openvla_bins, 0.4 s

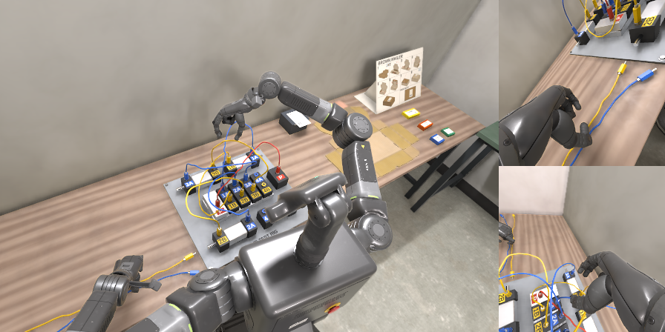R -73 -107 1016, -17 83 53, -97 -24 8, 45, tips 15 16 124, 23 76 125, 7 77 125, -9 41 66, -21 39 60. L -354 359 952, -9 66 75, 7 75 -65, 16, tips 17 -25 107, 17 -68 108, 6 -44 74, -10 -40 66, -22 -39 59. Base. Camera 1863, 10 -64 -76

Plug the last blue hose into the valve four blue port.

128 128 128 128 128 128 120 128 128 128 128 128 128 128 128 128 128 128 128 128 128 128 128 151 154 128 128 127 32 128 131 127 129 130 127 128 128 127 128 128 128 128 128 128 128 128 128
